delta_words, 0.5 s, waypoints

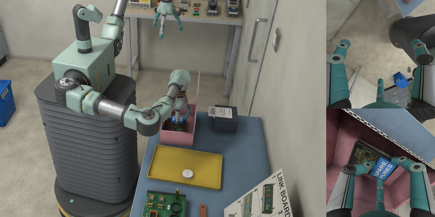R 97 1011 1198, 0 100 0, 12 0 99, 48, tips 0 -22 145, 33 17 146, -33 17 146. L 31 703 1544, 0 100 0, -28 0 -96, 142, tips 0 82 147, 71 -41 147, -71 -41 147. Base. Camera 1055, 2 62 78, 100 -3 0

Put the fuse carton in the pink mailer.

R right 0 open 8t500495500i504502501m496502500 L right 0 tipaway 0 B500500500
